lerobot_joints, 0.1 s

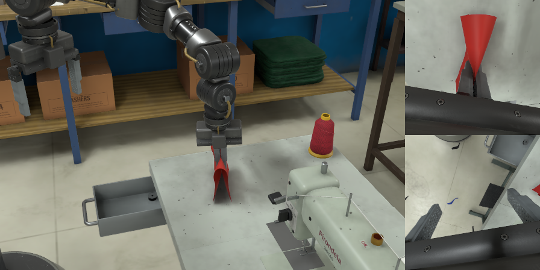R joints 132 -16 -122 92 -43 39 -157, 449 87 453, 0 0 -100, 0 100 0, 110. L joints 75 40 -94 58 -70 -7 55, 602 443 169, 6 5 -100, 79 60 8, 2. Torso joints 790. Camera 1221 -379 885, -55 66 -52, 77 64 0
{"right_j1.pos": 132.2, "right_j2.pos": -16.3, "right_j3.pos": -121.9, "right_j4.pos": 91.5, "right_j5.pos": -42.9, "right_j6.pos": 39.1, "right_j7.pos": -157.1, "right_grip.pos": 100, "left_j1.pos": 75.2, "left_j2.pos": 40.0, "left_j3.pos": -94.0, "left_j4.pos": 58.4, "left_j5.pos": -70.3, "left_j6.pos": -6.5, "left_j7.pos": 55.4, "left_grip.pos": 2, "t1.pos": 790.5}

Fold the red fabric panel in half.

{"right_j1.pos": 132.2, "right_j2.pos": -16.3, "right_j3.pos": -122.0, "right_j4.pos": 91.5, "right_j5.pos": -42.9, "right_j6.pos": 39.1, "right_j7.pos": -157.1, "right_grip.pos": 100, "left_j1.pos": 75.9, "left_j2.pos": 43.8, "left_j3.pos": -93.4, "left_j4.pos": 69.2, "left_j5.pos": -67.7, "left_j6.pos": -16.7, "left_j7.pos": 61.0, "left_grip.pos": 0, "t1.pos": 790.4}
